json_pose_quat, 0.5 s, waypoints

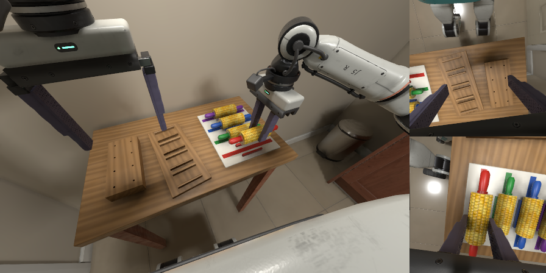R 403 -273 85, 0 0 -100, 99 11 0, 42. L 368 76 222, 0 0 -100, -10 99 0, 128. Base. Head -16 49. Camera 145 -21 422, 64 -18 -75, -27 -96 0
{"right": {"position": [0.403, -0.273, 0.085], "rotation": [0.000, -0.669, -0.744, -0.002], "gripper": 0.042}, "left": {"position": [0.368, 0.076, 0.222], "rotation": [0.000, 0.052, -0.999, -0.002], "gripper": 0.128}, "base": [0.000, 0.000, 0.000], "head": [-0.272, 0.848]}

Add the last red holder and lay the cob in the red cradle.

{"right": {"position": [0.402, -0.272, 0.063], "rotation": [0.001, -0.668, -0.744, -0.002], "gripper": 0.040}}
